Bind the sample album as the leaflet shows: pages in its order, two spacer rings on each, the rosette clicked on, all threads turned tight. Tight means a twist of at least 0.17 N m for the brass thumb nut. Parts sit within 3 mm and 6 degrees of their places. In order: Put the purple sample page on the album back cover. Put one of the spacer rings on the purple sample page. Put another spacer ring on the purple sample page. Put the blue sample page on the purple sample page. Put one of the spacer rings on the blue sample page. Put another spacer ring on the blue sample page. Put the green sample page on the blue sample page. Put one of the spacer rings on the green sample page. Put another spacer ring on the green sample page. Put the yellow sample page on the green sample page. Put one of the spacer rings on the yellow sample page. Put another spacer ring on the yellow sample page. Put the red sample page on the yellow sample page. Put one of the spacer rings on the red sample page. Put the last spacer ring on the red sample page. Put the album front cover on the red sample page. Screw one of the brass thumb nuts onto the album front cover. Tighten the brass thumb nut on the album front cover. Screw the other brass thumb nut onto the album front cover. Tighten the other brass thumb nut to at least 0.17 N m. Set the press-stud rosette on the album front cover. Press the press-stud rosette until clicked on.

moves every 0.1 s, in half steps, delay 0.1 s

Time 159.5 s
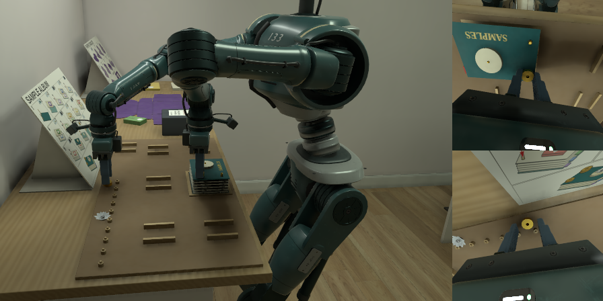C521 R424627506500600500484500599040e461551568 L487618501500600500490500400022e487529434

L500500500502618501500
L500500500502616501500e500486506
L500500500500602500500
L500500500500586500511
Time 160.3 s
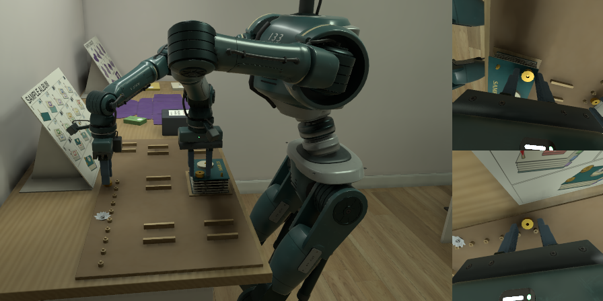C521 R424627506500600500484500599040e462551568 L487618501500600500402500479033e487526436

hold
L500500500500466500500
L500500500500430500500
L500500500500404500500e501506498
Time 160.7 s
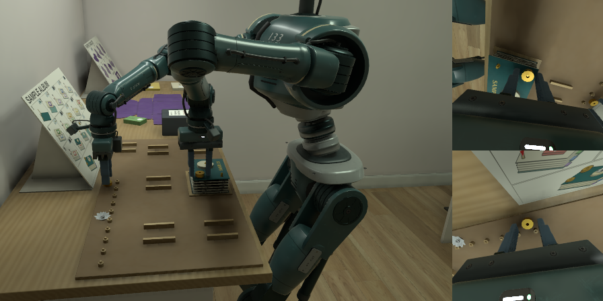C521 R424627506500600500484500599040e462551568 L487618501500600500404500470033e487526436

L500500500500390500500
L500500500499384497500
L500500500501384498500e501510498
L500500500500382500500
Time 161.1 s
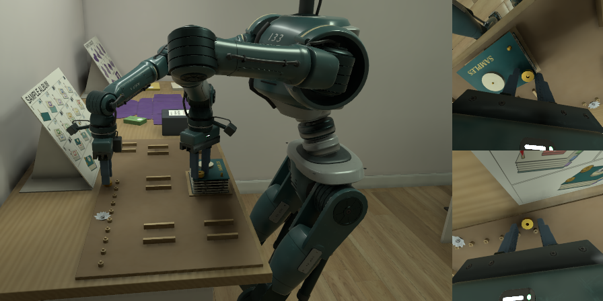C521 R424627506500600500484500599040e461551568 L487618501500600500451500413033e487528435

L500500500500382500500
L500502500501382498500
L498500499501384498500e502508494
L500500500498384499500
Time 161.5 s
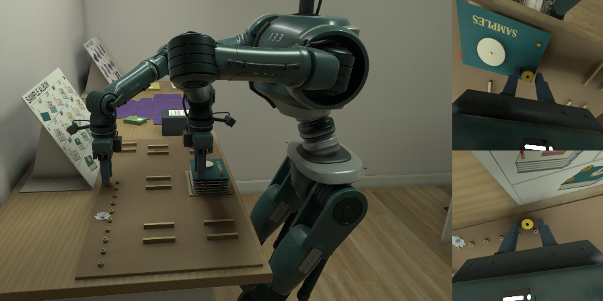C521 R424627506500600500484500599040e462551568 L487618501500600500534500406033e488531433

L500500500498384499500
L502500501501384498500
L500500500501384498500
L500500500498384499500e501514498
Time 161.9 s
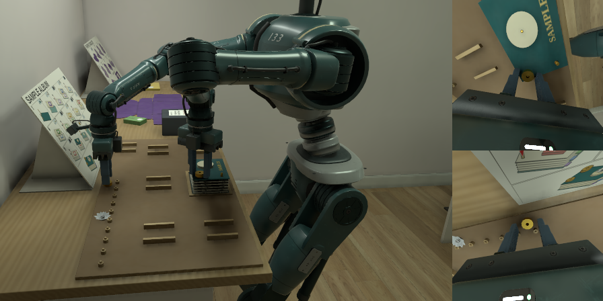C521 R424627506500600500484500599040e461551568 L487618501500600500593500464033e488534432

L500500500500384500500
L500500500500384500500e503512492
L500500500501382498500
L499500502501382498500
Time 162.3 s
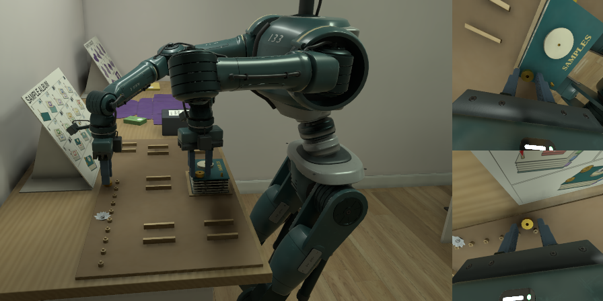C521 R424627506500600500484500599040e461551568 L487618501500600500589500546033e489537431

L500502500501382498500e503512492
L500500500498384499500
L500500500498384499500
L500500500500384500500
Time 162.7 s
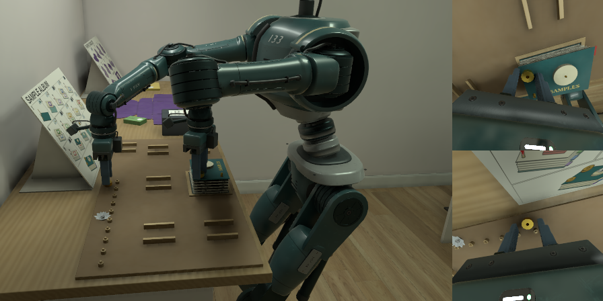C521 R424627506500600500484500599040e461552568 L487618501500600500523500597033e489540430

L501500498500384500500
L500500500501384498500e505516491
L499500502501386498500
L500500500500396500500
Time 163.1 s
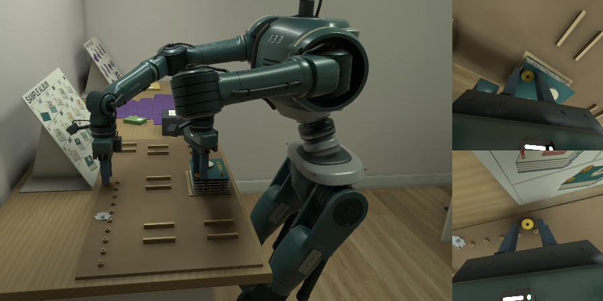C521 R424627506500600500484500599040e461552568 L487618501500600500442500581033e490545429

L501500498500412500482
L500500500500448500500
hold
L499500502500498500500
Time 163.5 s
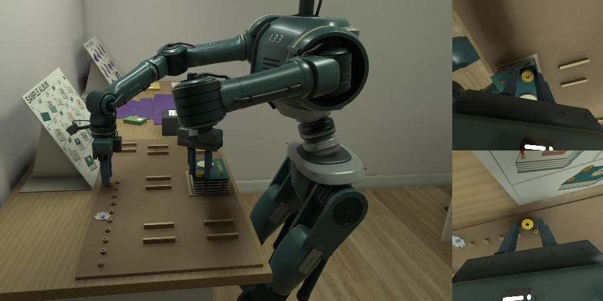C521 R424627506500600500484500599040e461552568 L487618501500600500405500532033e491548428

hold
hold
hold
hold
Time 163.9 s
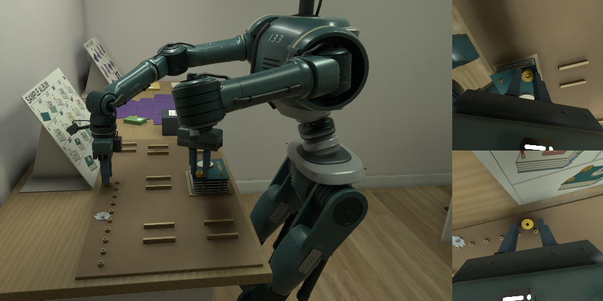C521 R424627506500600500484500599040e461552568 L487618501500600500405500532023e491548428

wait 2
L500500500500534500500e497488501
L500500500500570500500
L500500500499596502500
L500500500499608502500e494478504
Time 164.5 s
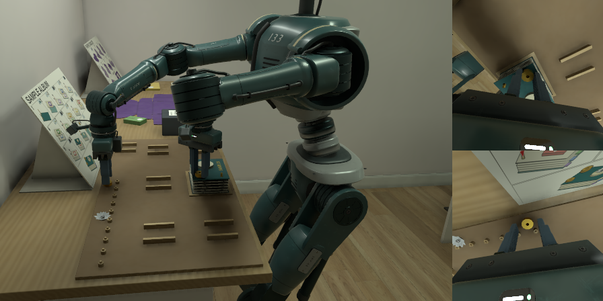C521 R424627506500600500484500599040e461551568 L487618501500600500421500561023e491546428

L500500500502614501500
L500500500502616501500
L500500500501614503500e497478503
L500500500499614502500
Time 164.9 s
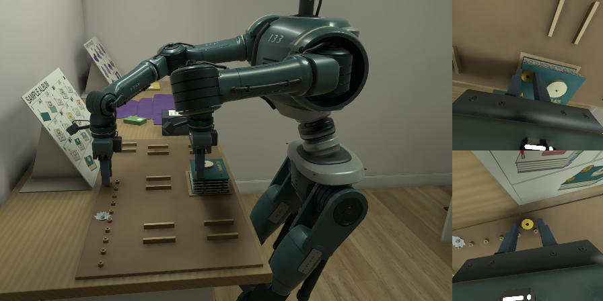C521 R424627506500600500484500599040e461552568 L487618501500600500492500600023e490543429

L500500500500614500500
L500500500500616500500
L500500500499616502500e496480505
L500500500499614502500
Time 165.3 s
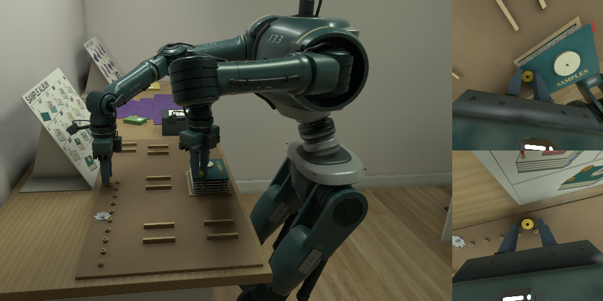C521 R424627506500600500484500599040e461551568 L487618501500600500576500565023e489538431

L500500500500614500500
L500500500500616500490e497486508
L502500501500616500500
L502500501500614500500e497484509
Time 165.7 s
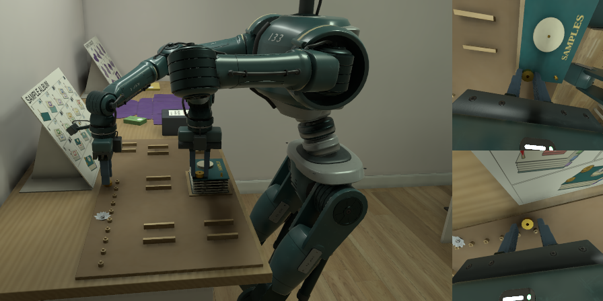C521 R424627506500600500484500599040e461552568 L487618501500600500599500487023e488535432

L502500501502614501500
L500500500501616503500
L500500500501616503500e498480506
L500500500499616502500
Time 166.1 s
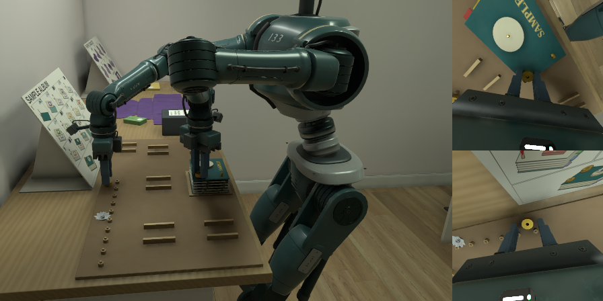C521 R424627506500600500484500599040e461551568 L487618501500600500557500418022e488532433

L500500500499616502500
L500500500500614500500
L501500498500604500500
L501500498500590500500
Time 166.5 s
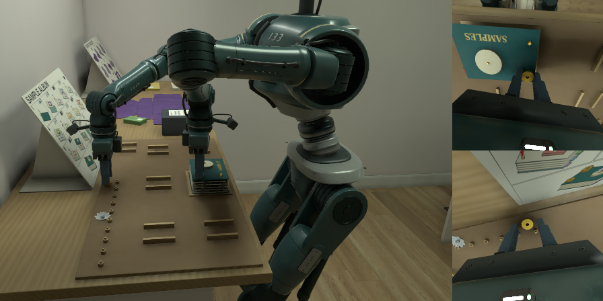C521 R424627506500600500484500599040e462551568 L487618501500600500482500402023e487529434

L501500498500556500500e500490506
L500500500500522500490
L500500500500506500490
L500500500500502500490
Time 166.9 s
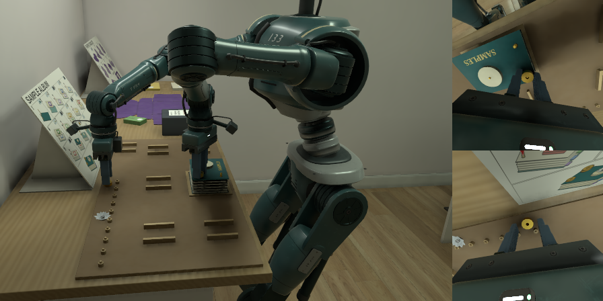C521 R424627506500600500484500599040e461552568 L487618501500600500459500409024e487528435

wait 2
L500500500500546500500
L500500500502584501500
L500500500502566501500
hold
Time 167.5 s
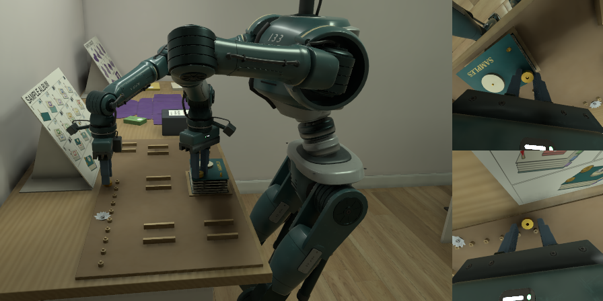C521 R424627506500600500484500599040e461551568 L487618501500600500434500425024e487528435

L501500503500504500500
hold
L499500502500500500515
hold
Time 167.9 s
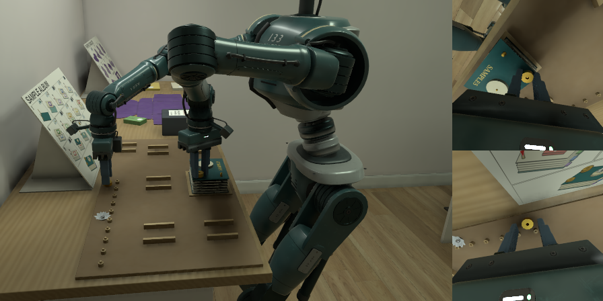C521 R424627506500600500484500599040e461552568 L487618501500600500426500433022e487528435

hold
hold
hold
hold
L499482497500486500513
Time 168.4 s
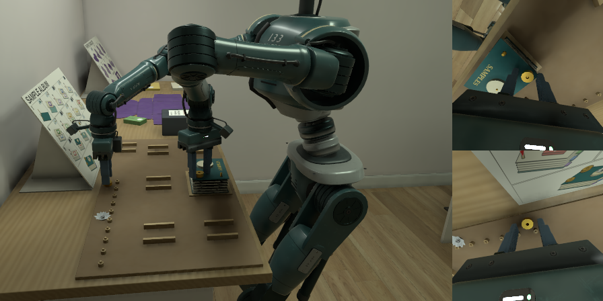C521 R424627506500600500484500599040e461552568 L487618501500600500426500433038e487528435

L493466491500466500500
L472464473500432500500e520474469
L451476453500402500500e526484456
L433490438500386500500e530494453
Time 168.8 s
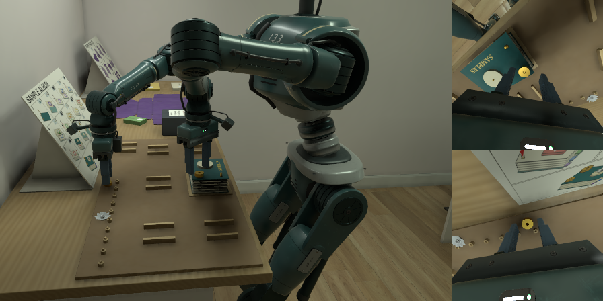C521 R424627506500600500484500599040e461551568 L484613499500600500445500416051e490524432

L427504431501384498500e528504457
L424510428501384498500e523510466
L424510428498384499500e519512471
L426512429498384499500e514512478
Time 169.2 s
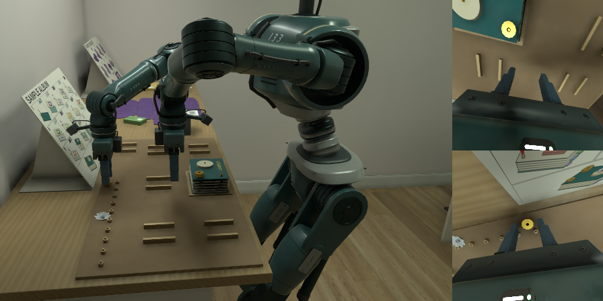C521 R424627506500600500484500599040e461551568 L470612485500600501527501404051e496524422

L424514426500384500500e510514484
L426512427500384500500e505510491
L426512429500384500500e501512496
L426510433500386500500e498516499
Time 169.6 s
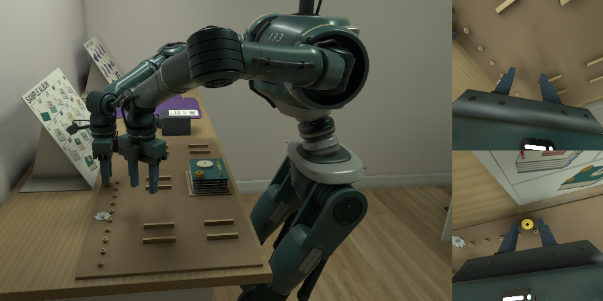C521 R424627506500600500484500599040e461551568 L452615467501600500595500467051e498528418

L433510438498388499500e494512506
L449508452497408501500
R500502500 L467506469499434502500
R500510500 L485502484500464500500
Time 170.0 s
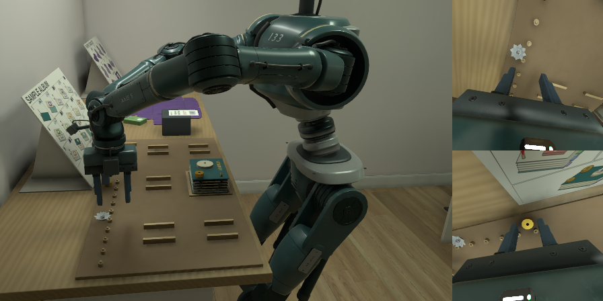C521 R424627506500600500484500599040e461551568 L439617456500600500592500539051e497530420

R501518498
R501518498
R500512500500500500475 L500500500
R500506500
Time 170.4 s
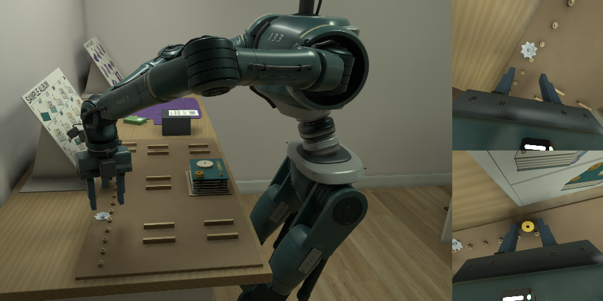C521 R424630506500600500484500599040e462553567 L438617454500600500587500549051e496531420

hold
hold
hold
hold
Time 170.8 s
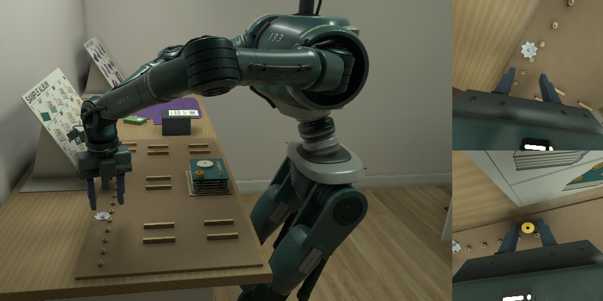C521 R424630506500600500484500599040e462553567 L438617454500600500587500549051e496531420

hold
hold
hold
hold
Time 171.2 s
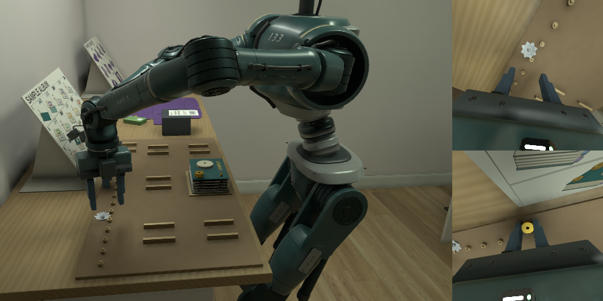C521 R424631506500600500484500599022e462553567 L438617454500600500587500548051e496531420

R500500500500500500492
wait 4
R506482500500494500500
R517462500500486500500
R544454495500468500500
R573458492500450500500
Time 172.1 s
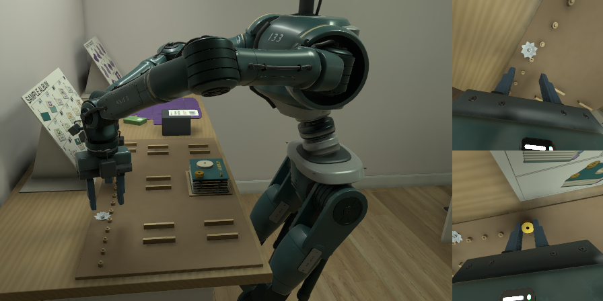C521 R427626506500600500477500597022e461551569 L438617454500600500587500548051e496531420

R594466491500442500500
R603474490500440500500
R606482489501440498500
R603484490501440498500
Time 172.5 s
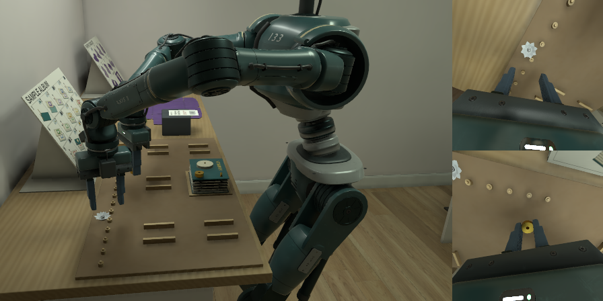C521 R447619504499600500439500579022e460545576 L438617454500600500587500548051e496531420

R603484490500440500500e499480497
R606484489500440500500
R606484489503442499500
R605486491503442499500
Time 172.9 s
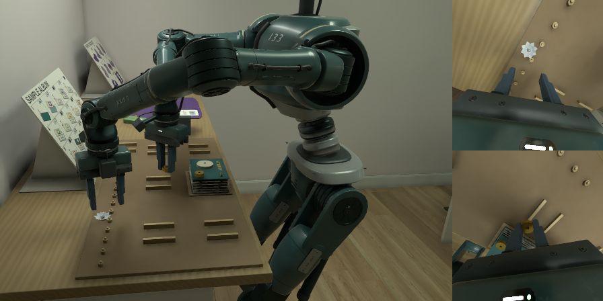C521 R469615502500600500411500545022e460542576 L438617454500600500587500548051e496531420

R606488489500440500500
R606490489498440499500
R601494490500442500500
R593498491500444500500
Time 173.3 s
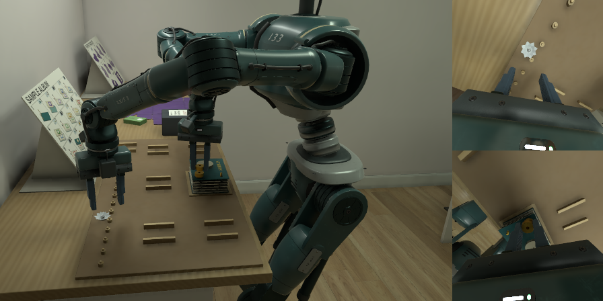C521 R494613500499600500400499497022e461540566 L438617454500600500587500548051e496531420

R570504493501454498500
R546508497501466498500
R522508499500482500500
R507504498500494500500
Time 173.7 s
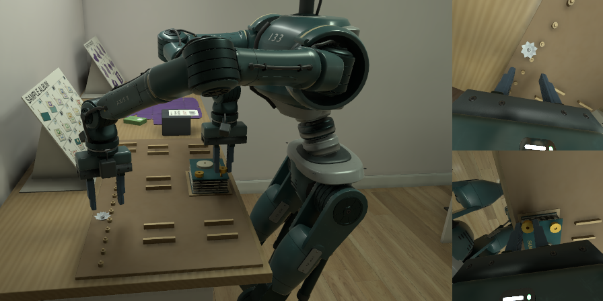C521 R504614500500600500404500472022e462541560 L438617454500600500587500548051e496531420

R501500498
hold
hold
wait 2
R495502515
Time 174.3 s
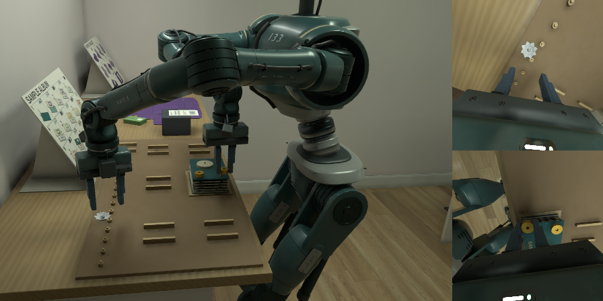C521 R505614499500600500404500471022e462541559 L438617454500600500587500548051e496531420

R490504528
R490506528
R493506519
R497506509
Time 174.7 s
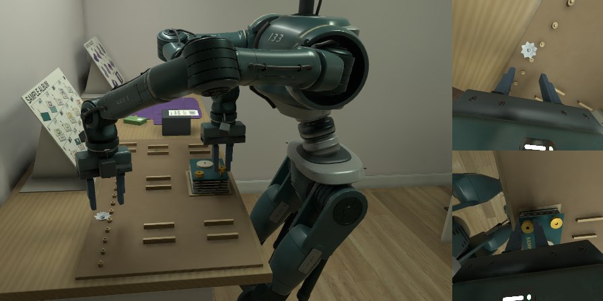C521 R503615504500600500404500472022e461541564 L438617454500600500587500548051e496531420

R499506504
R500506500
R500506500
R500504500
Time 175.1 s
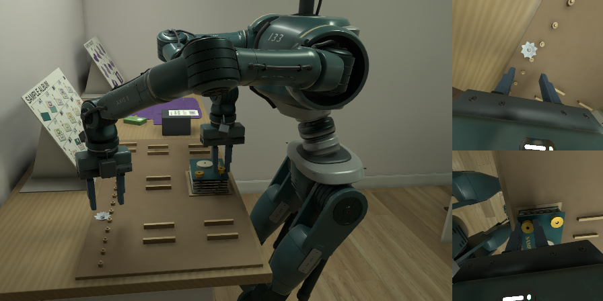C521 R503616505500600500404500471022e461541565 L438617454500600500587500548051e496531420

hold
hold
hold
R500504500
R500508500500506500500
